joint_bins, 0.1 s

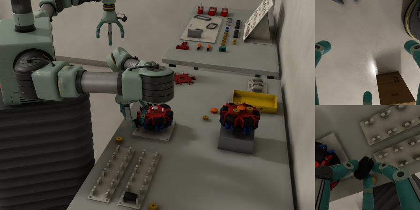R joints 96 33 -99 140 -136 111 66, 358 -141 942, 18 -11 -98, -98 -10 -17, 22, tips 0 -25 147, 12 9 148, -13 9 148. L joints 111 82 -105 81 -128 119 -140, 397 609 999, 0 0 -100, -16 -99 0, 133, tips 0 75 147, 64 -37 147, -65 -37 146. Torso joints 360. Base. Camera 118 -1229 1651, 25 83 -50, 96 -27 2

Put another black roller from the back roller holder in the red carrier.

127 111 130 114 123 136 148 12 128 128 128 128 128 128 128 128 128 128 128 128 128 128 128 128 240 128 128 128 128 128 128 128 128 128 128 128 128 128
